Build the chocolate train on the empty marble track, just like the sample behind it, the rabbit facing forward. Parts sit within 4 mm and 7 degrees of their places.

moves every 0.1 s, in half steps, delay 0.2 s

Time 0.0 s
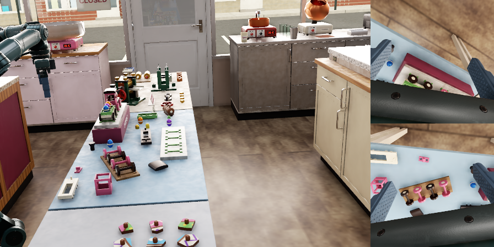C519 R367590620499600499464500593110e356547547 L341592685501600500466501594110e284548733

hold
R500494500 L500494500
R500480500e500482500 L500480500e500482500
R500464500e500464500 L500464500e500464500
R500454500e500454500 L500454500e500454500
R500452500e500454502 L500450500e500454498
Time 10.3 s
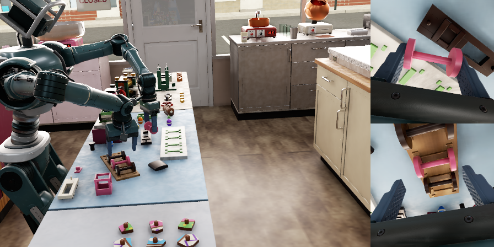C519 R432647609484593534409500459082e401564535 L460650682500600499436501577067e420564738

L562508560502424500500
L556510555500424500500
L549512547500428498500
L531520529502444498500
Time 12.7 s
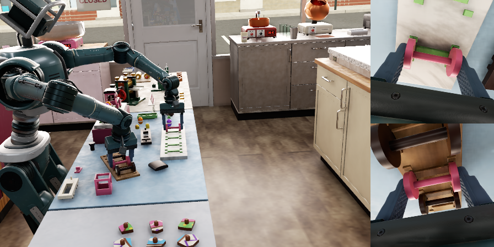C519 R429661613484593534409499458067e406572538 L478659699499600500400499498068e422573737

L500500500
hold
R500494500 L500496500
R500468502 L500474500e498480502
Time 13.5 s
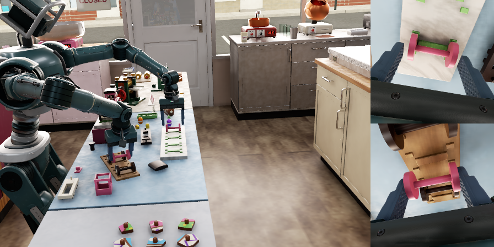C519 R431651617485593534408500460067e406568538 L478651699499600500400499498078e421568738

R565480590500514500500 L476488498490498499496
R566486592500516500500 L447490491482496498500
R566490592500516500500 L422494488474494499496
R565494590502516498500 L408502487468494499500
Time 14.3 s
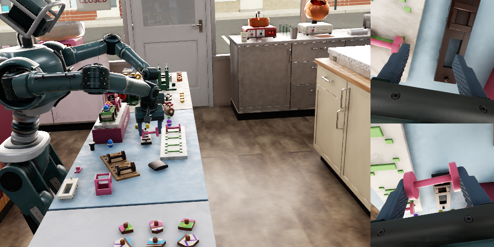C519 R459646656492593536402499481067e427569574 L452649695504595470400501492062e404567763

R567514588500514498500 L480508498492498501500
R565522582500514498500 L494504499
R556534573500514498500
R537536547500510498500
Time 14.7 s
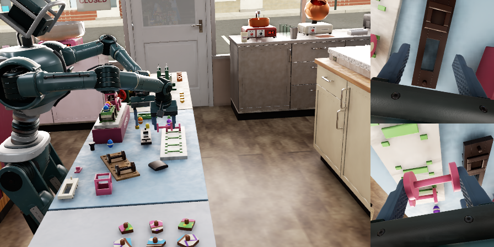C519 R473649675496593537400499492067e430575598 L446651694504593462401501490062e400568767

R518536520
R508524503
hold
hold
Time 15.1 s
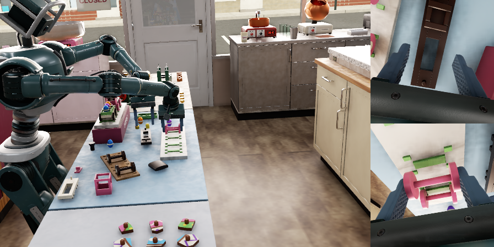C519 R478655681498593537400499496067e428583609 L446651694504593463401500490062e400568767

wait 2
R500502496
R500506496
R500510498
R500512500
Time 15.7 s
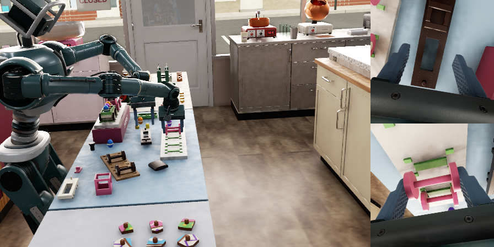C519 R478656681498593537400499496067e429583609 L446651694504593463401500490062e400568767

R500514500
R500512500
R500506500
hold
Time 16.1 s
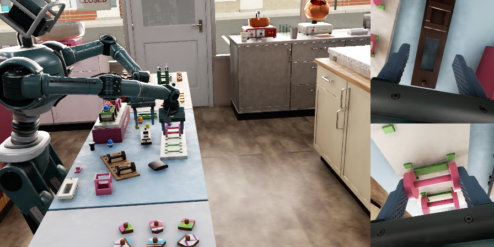C519 R478658681498593537400499496067e428585610 L446651694504593463400500490062e400568767

hold
R500500500500502502511
hold
R498500500500500500500
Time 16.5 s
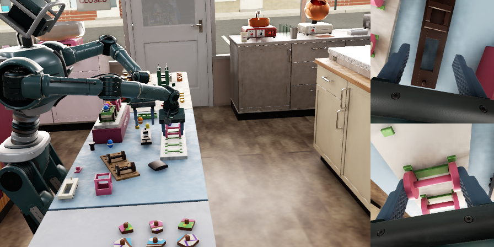C519 R478659681498593537400499496071e428585610 L446651694504593463400500490062e400568767

hold
R502486498
R502460500
R498450498
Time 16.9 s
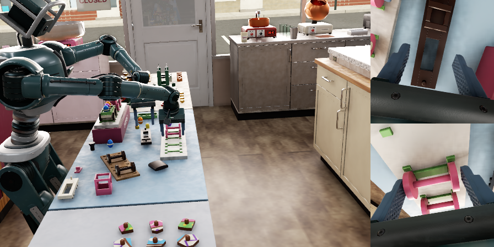C519 R478658681498593537400499496078e428584609 L446651694504593463400500490062e400568767

R496462496
R489476489498498500504
R476484478496494500500
R456488460492490499500
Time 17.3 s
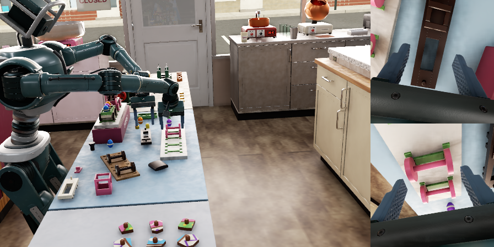C519 R477649680498593536400499496082e429578605 L446651694504593463400500490062e400568767

R440488442488488499500
R427492431486486499500
R422494427486484499500
R422498426486484499500 L500500496508500501500
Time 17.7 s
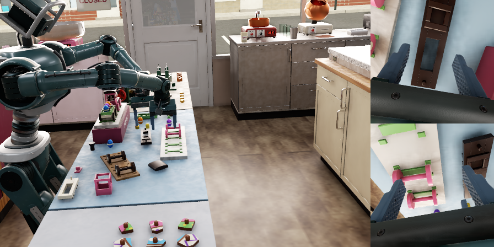C519 R462647666496596527401500486082e430569592 L446651694504593463400500490062e400568767

R424500427486484497500 L501500488520500502500
R424500427486484497500 L504498481530500503500
R424500427484484498500 L504498483534500503500
R424502427484484498500 L505498485534500503500
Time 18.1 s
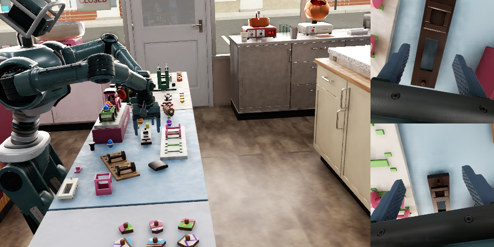C519 R446647650496598517403500475082e427559578 L447650692502598478400500490062e406564761

R426504427486484497500 L502500484534500503500
R426504427486486497500e478464466 L503500486526500501500
R429506431485486495500 L499500492512500501500
R440506444487488495500
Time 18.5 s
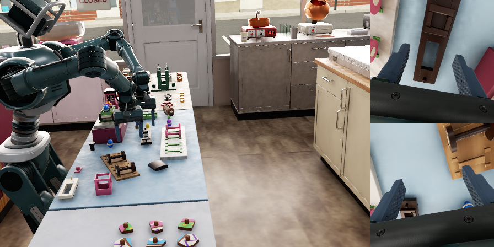C519 R432647636497600507406499465082e423552570 L447651689501600498400501490062e415559747

R460506462492490499500
R477506476496494500500e494506484
R491504491498498500500e499510490
Re502506498
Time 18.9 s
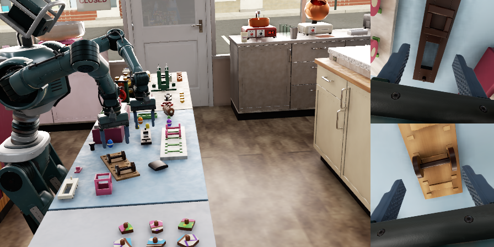C519 R422648627499600501409499458082e420549565 L447651689501600499400501490062e415559747

hold
R500500500
hold
L500504500
L500522500500500502500
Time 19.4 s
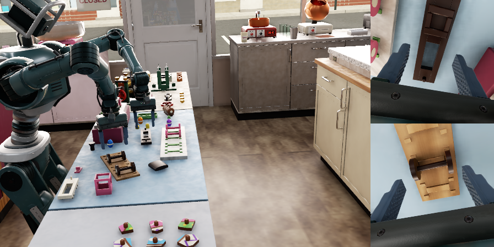C519 R422648627499600500409499458082e420550565 L447651689501600499400501490062e415559747

L498540500
L498552500
L500552500500500500496e509538493
L500542500e506534497
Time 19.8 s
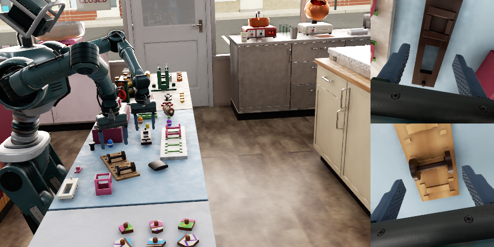C519 R422648627499600500409499459082e420550565 L447656689500600499400500490062e417563745

L500530500
L500514500
hold
L500500498500500500496
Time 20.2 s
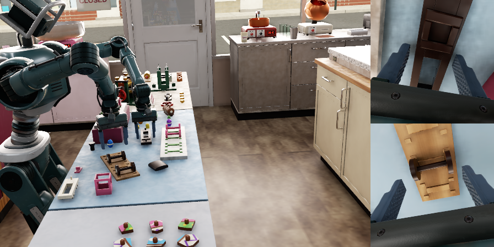C519 R422648627499600500409499459082e420550565 L447665689500600499400500490058e418569745

L500500500
L500500500500500500496
hold
L500500500500500500496
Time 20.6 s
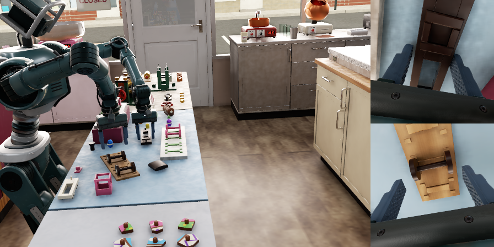C519 R422648627499600500409499459082e420550565 L447665689500600499400500490050e418569745

hold
L500500500500500500496
hold
hold
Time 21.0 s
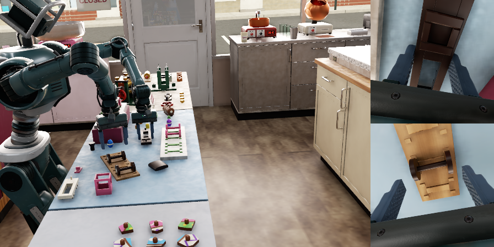C519 R422648627499600500409499459082e420550565 L447665689500600499400500490047e418569745

L504470500500500500506
L512440501
L536426500500502500500
L562428500500506500500
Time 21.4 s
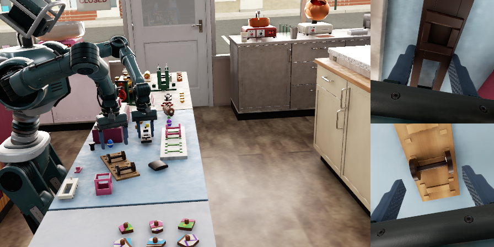C519 R422648627499600500409499459082e420550565 L449657689500600499400500490046e417565746

L585440501500506500500
L597458502502506500500
L599482502502508500500
L591500501500508500500
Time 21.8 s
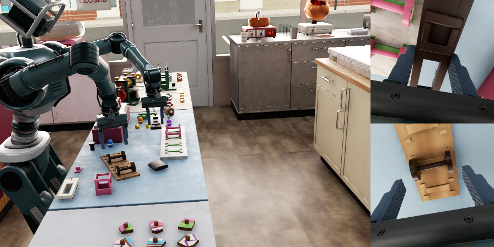C519 R422648627499600500409499459082e420550565 L465646689500600500400500494046e419563741

L559518502
L528528501
L508520501
hold
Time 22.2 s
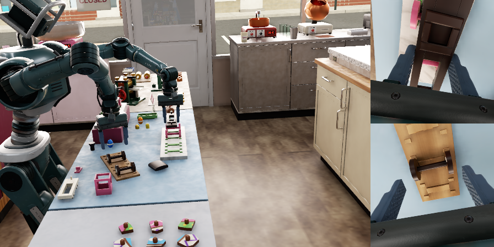C519 R422648627499600500409499459082e420550565 L478649689499600500400499498046e423569733

hold
L500500500
R500504500
R500520500e508526499 L500502498
R500538500498500498500e514548497 L498506498
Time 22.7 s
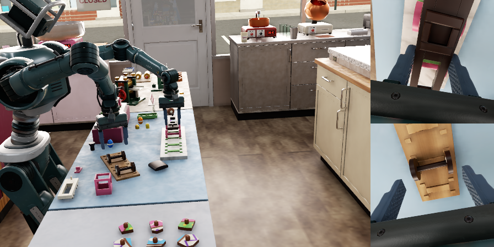C519 R422648627499600500409499459082e420550565 L479650689500600500400500498046e423570733

R502548500e514560497 L498514500
R502550500500500500496e510560495 L500518500
R500540500e507550493 L500520500e499506492
R500528500500500500496e503538494 L500518498
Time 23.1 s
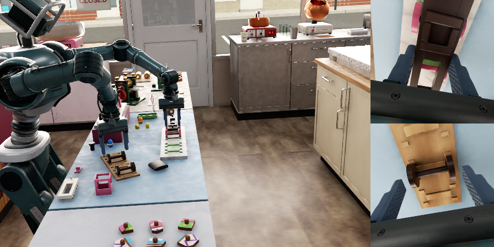C519 R422657627499600500409499458081e423562564 L478652689500600500400500498046e423571733

R500514500 L500516500
R500506498500500500496 L500516502
R500500500 L500510502
R500500500500500500496
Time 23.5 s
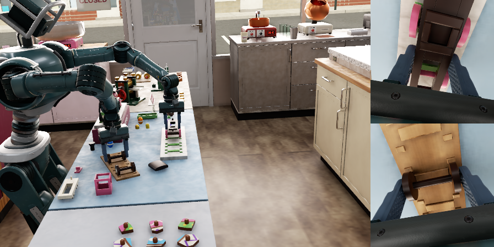C519 R422662627499600500409499459070e423567563 L478656689500600500400500498046e423573732

hold
R500500500500500500496
L500500498500502500511
R500500500500500500496
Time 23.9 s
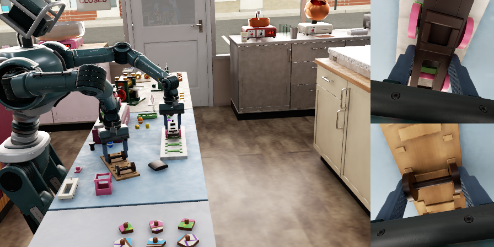C519 R422662627499600500409499459067e423567563 L478657689500600500400500498046e423573732

L500500500
hold
R500494500 L500494500
R500472500e492502483 L500470500
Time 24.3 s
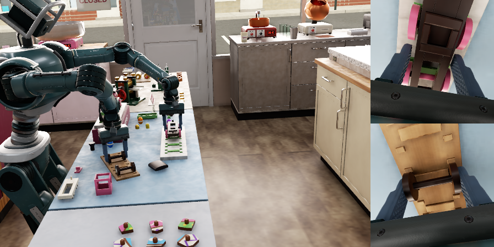C519 R422662627499600500409499459067e423567563 L478657689500600500400500499057e423573732

R506450503e490494481 L499446508500498500497
R534452521500508500500 L496448545500494500500
R566466539500514500500 L492464583500490500500
R583480550500516500500 L491482605498486500500
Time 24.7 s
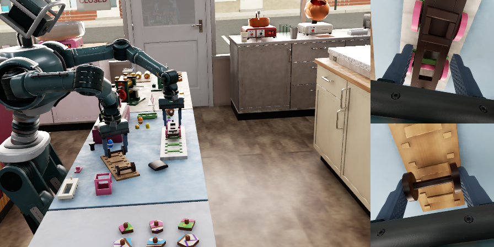C519 R425654629499600500408499461067e422565561 L478648692500600500400500497054e422568736

R588488551500516500500 L491490607498486500500
R587494549500518498500 L491492605500488500500
R587498549500518498500 L489494606502488500500
R587500549500518498500 L489496608500486502500e461494550
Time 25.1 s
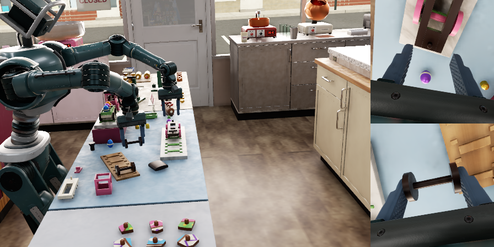C519 R444651640499600499404499473067e427567573 L476645715500600499401500487054e414566751

R589502549500518500500 L489496610500486502500e464496544
R589504549502518498500 L491496607500486500500e464502542
R587508549502518498500 L491500607500486500500e466508538
R583512546500516498500 L491500605500486500500e469506531
